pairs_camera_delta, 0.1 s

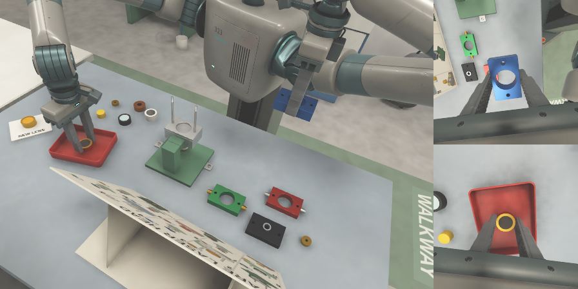R -383 -6 805, -10 67 73, -44 63 -64, 39. L 179 -96 627, -9 68 73, 44 -63 64, 55. Camera 1495, 9 -68 -73

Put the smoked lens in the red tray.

R: position x=+1 y=+3 z=+3 rotation rx=-0.1 ry=+0.0 rz=+0.0 grip=-38 | L: position x=+1 y=-1 z=+0 grip=-10
